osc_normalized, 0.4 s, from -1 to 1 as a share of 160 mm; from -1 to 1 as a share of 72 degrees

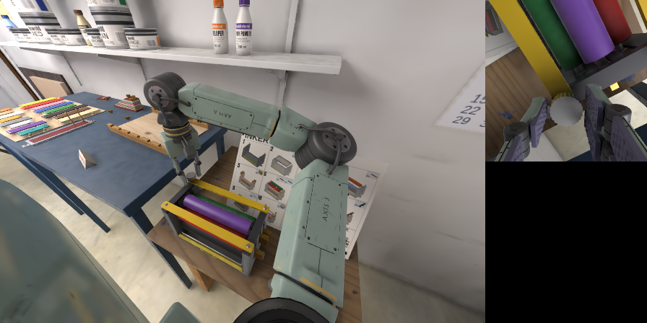R 453 378 1005, 0 0 -100, -91 41 0, 36. Base. Head 32 39. Camera 228 45 1357, 65 41 -64, 53 -85 0

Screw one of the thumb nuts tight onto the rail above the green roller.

[-0.004, -0.001, 0.000, 0.000, 0.003, 0.354, 0.40, 0.000, 0.000, 0.000, 0.000, 0.000]
